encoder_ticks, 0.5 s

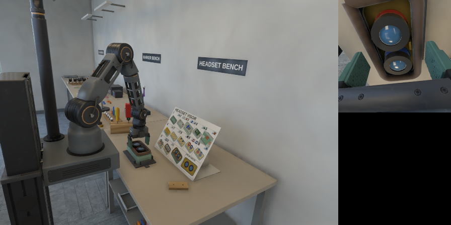R joints -22 33 132 1 15 -70, 361 121 90, 0 1 -100, 100 1 0, 94. Torso joints 585. Base. Camera -45 -871 610, 50 82 -29, 86 -51 5
1801,2421,3547,2064,2224,1249,94,585,0,0,2048

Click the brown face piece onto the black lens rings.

1802,2219,3563,2056,2412,1256,94,585,0,0,2048
